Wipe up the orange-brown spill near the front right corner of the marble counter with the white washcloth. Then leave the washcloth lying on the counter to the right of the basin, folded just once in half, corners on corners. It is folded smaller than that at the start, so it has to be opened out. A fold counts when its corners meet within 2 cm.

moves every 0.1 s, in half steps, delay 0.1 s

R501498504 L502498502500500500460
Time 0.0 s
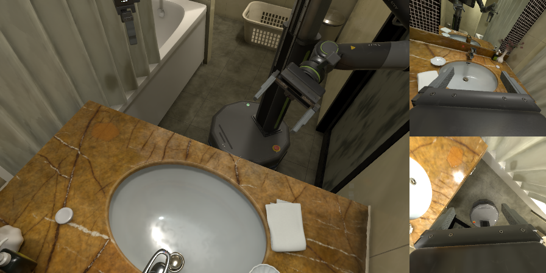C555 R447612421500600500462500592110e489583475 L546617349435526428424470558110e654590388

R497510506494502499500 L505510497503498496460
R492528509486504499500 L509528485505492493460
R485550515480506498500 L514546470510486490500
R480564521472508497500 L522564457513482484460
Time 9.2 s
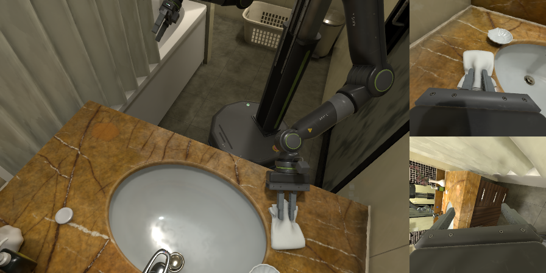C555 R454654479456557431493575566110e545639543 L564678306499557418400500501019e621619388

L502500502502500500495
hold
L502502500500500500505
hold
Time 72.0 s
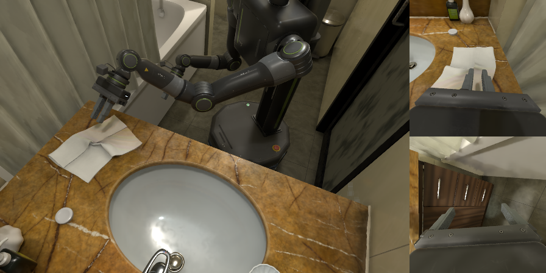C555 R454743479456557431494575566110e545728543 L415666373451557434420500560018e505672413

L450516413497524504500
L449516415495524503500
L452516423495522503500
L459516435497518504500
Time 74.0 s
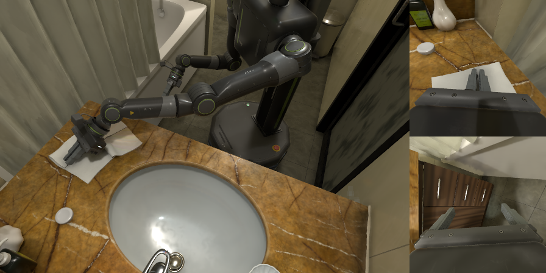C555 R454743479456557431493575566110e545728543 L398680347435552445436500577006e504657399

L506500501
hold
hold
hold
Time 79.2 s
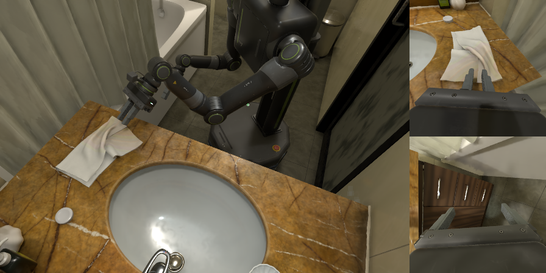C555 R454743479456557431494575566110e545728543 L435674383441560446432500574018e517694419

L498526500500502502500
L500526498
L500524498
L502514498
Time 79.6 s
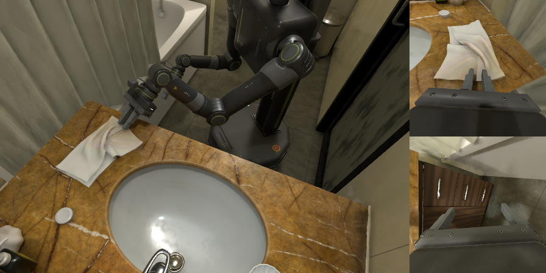C555 R454743479456557431493575566110e545728543 L434680383441560446433500574018e520697420

hold
L502500500
L502500500500500500491
L502500500500500500491
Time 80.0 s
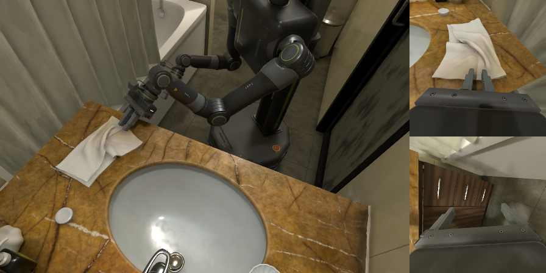C555 R454743479456557431493575566110e545728543 L434680383440559446433500574018e520697420

L502500498500500500491
hold
L502500498500500498495
hold
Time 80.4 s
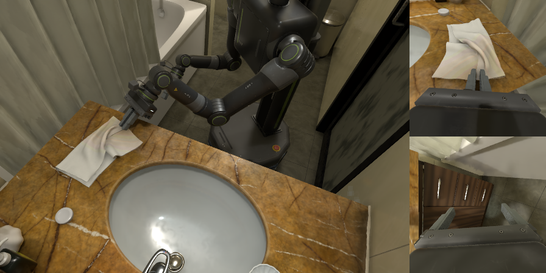C555 R454743479456557431494575566110e545728543 L434680383440560446433500574002e520697420

hold
hold
hold
hold
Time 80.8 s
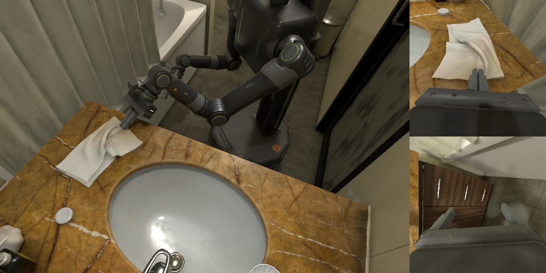C555 R454743479456557431493575566110e545728543 L434680383441560446433500574002e520697420

L505478497
L507456493
L515446487500498500500
L524448480500496500500
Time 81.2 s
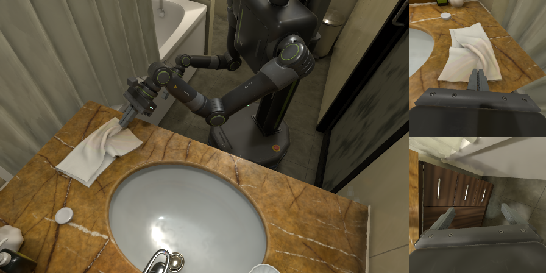C555 R454743479456557431493575566110e545728543 L436673381441560446433500574002e518694416

L532462470500496500500
L538478462500496500500
L540500459500494500500
L540518461
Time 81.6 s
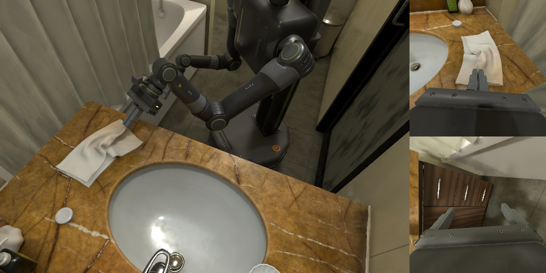C555 R454743479456557431493575566110e545728543 L443669374443560444430500572002e519693408

L537532466500496500500
L532540472500496500500
L525538476500496500500
L520532481
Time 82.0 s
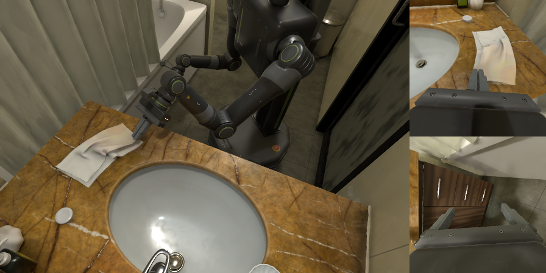C555 R454743479456557431493575566110e545728543 L450677367445560443428500570002e527699404

L512518490
hold
hold
L506502501
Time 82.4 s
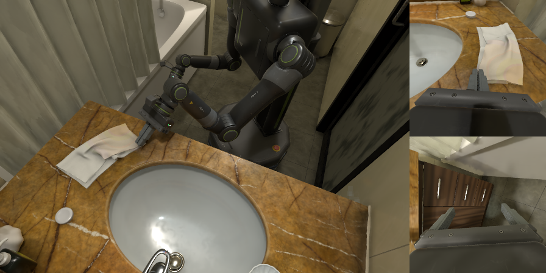C555 R454743479456557431493575566110e545728543 L451679366445560442428500569002e529701403

L508504500
L510504500
L512504500
L522502502
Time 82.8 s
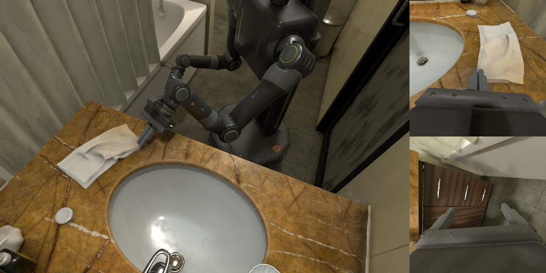C555 R454743479456557431493575566110e545728543 L453680366445560442428500569002e531702403

L530500504
L534500504
L536500505
L536500505
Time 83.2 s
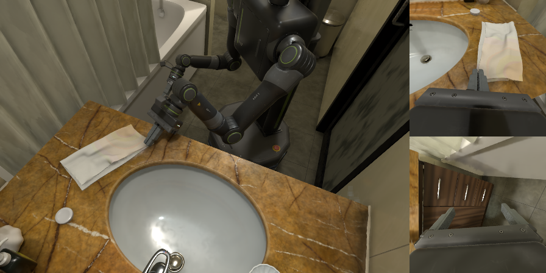C555 R454743479456557431493575566110e545728543 L460680367444560442428500569002e534705403

L532500504500500500521
L520500504
L508498502
hold
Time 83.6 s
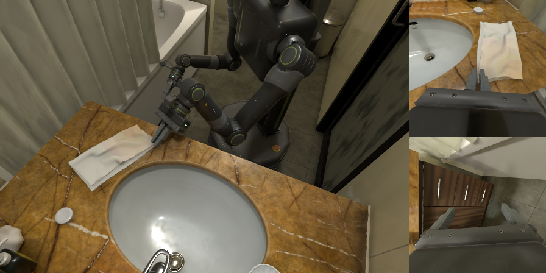C555 R454743479456557431493575566110e545728543 L464680367444560442428500570022e537707403

hold
hold
hold
hold
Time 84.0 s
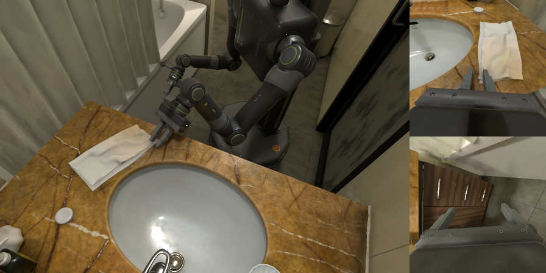C555 R454743479456557431493575566110e545728543 L464680367444560442428500569023e537707403

hold
L500496500
L502492500
L504474503
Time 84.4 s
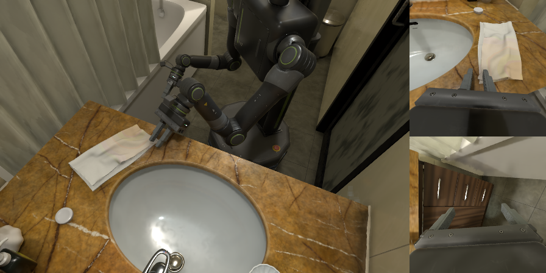C555 R454743479456557431493575566110e545728543 L464680367445560442428500569023e536706402

L503456505500500500540
L498446512500498500540
L492448523500498500540
L475450546500498500540
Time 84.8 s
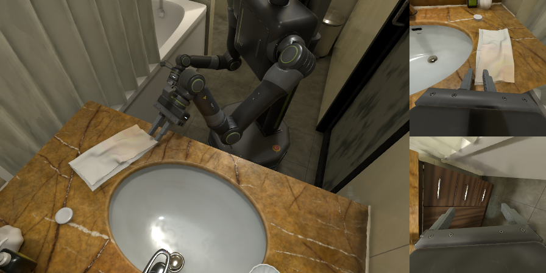C555 R454743479456557431493575566110e545728543 L463670370445560442428500569023e529700402

L464454562500496500540
L464462560500496500540
L475472544500496500534
L488486522
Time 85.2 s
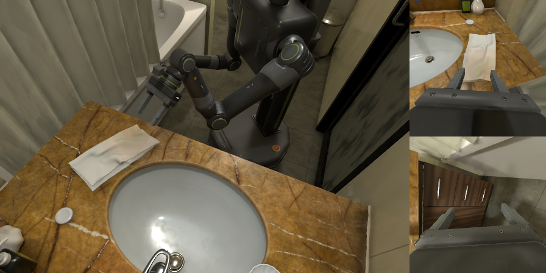C555 R454743479456557431494575566110e545728543 L456661381447560441426500567064e518693416

hold
L502498498
hold
hold
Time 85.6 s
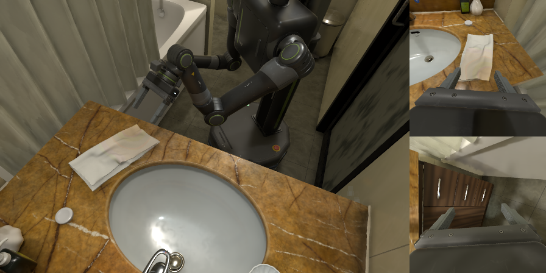C555 R454743479456557431493575566110e545728543 L455661382447560440425500567079e517693417

hold
L489514484500502500490
L476530465500506500500
L467542451500508500500
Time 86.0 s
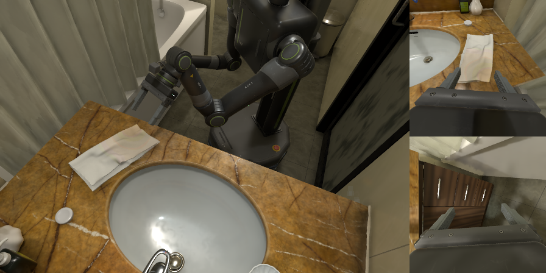C555 R454743479456557431494575566110e545728543 L453664379446560442427500568079e519694413

L463546448500508500500
L471542460500506502500
L481534472500504502500
L489530484
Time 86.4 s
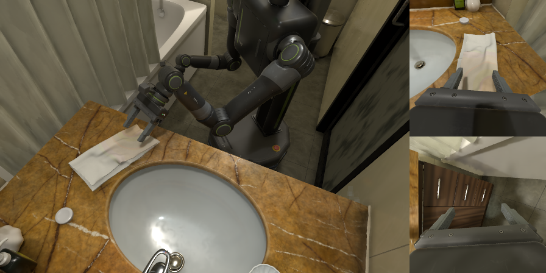C555 R454743479456557431493575566110e545728543 L446674369443560444430500571069e524696405

L492526490
L493526493
L493524495
L485516505498494502500
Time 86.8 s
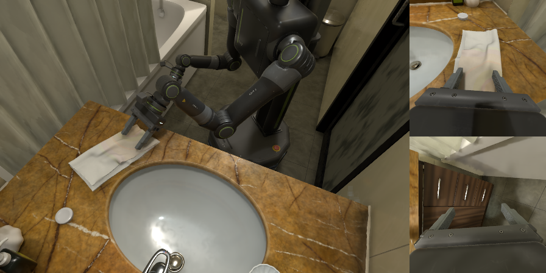C555 R454743479456557431493575566110e545728543 L444680367443560444430500571069e526699405

L477504516498486502500
L473500521500482500500
L474500519500480500500
L474500519500480500500
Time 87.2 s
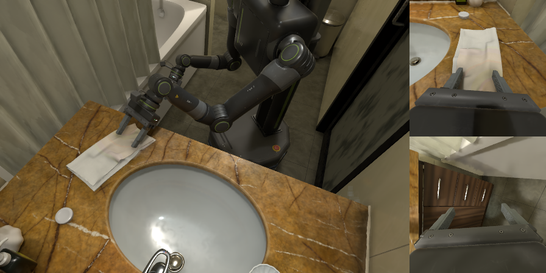C555 R454743479456557431494575566110e545728543 L438680371450559437421500562069e520696413

L474500519500482500500
L474500519500482500500
L474500519500482500500
L474500519500482500500
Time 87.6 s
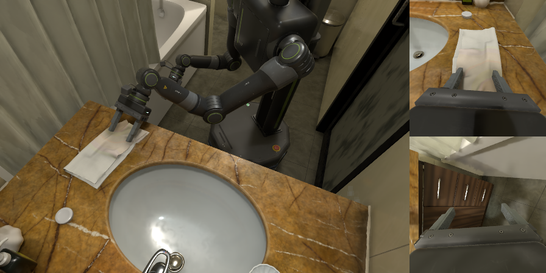C555 R454743479456557431494575566110e545728543 L432680375460559430414501550069e514689419

L479496516500484500500
L488478508
L498456498500498502490
L504446480500498502490
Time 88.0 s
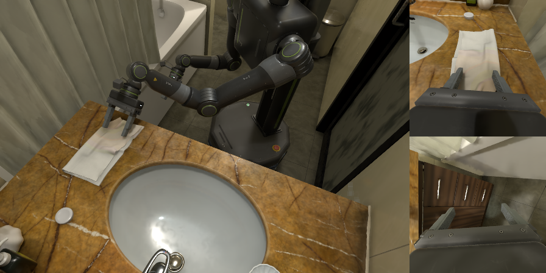C555 R454743479456557431494575566110e545728543 L429676377465559427410501544069e509683420

L504452460500498500460
L501462431500498500460
L500472406500496502460
L499476398498496502460
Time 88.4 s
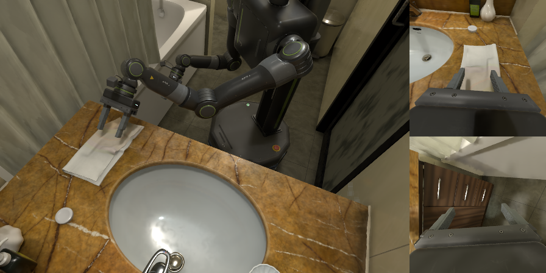C555 R454743479456557431493575566110e545728543 L428668363467558426409500541048e508676409

L498476404498496502470
L500480425
L502484447500498500500
L501490474
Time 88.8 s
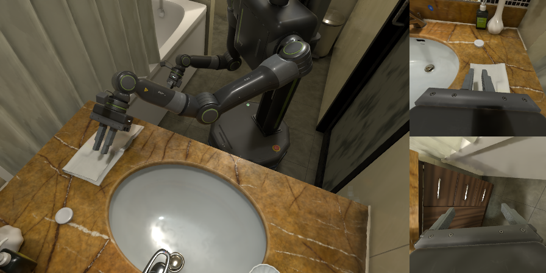C555 R454743479456557431493575566110e545728543 L428664345469558425408501539018e508668399

L501494494
hold
hold
L496520481498494502500
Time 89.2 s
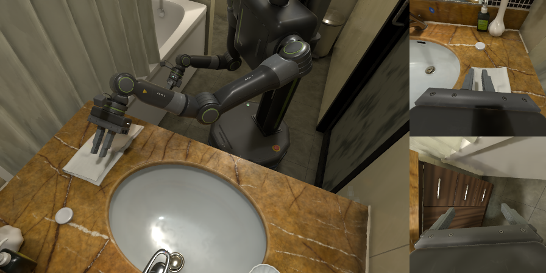C555 R454743479456557431493575566110e545728543 L428663344469558425408501539018e508667398

L489540461498490502500
L490548457500490500500
L493542464500492500500
L494536477500494502500
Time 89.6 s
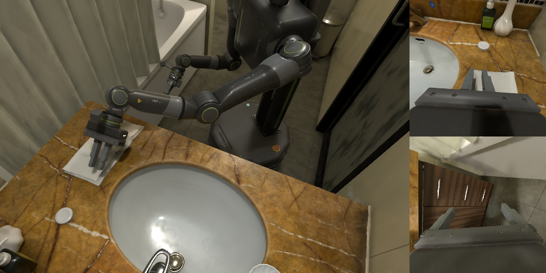C555 R454743479456557431494575566110e545728543 L425673336474557422405501532018e507664397

L498530487
L501526494
L503526496
L502514500
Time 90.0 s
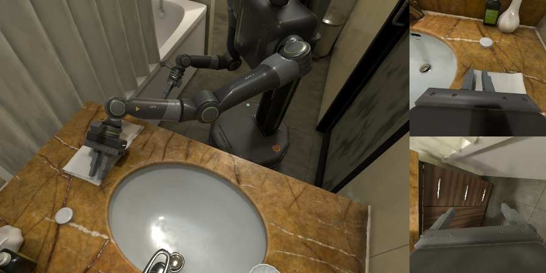C555 R454743479456557431493575566110e545728543 L425680334475557422405500531018e507664397

L502504502
hold
L502500500500500500491
L504500501500500500491
L504500501500500500491
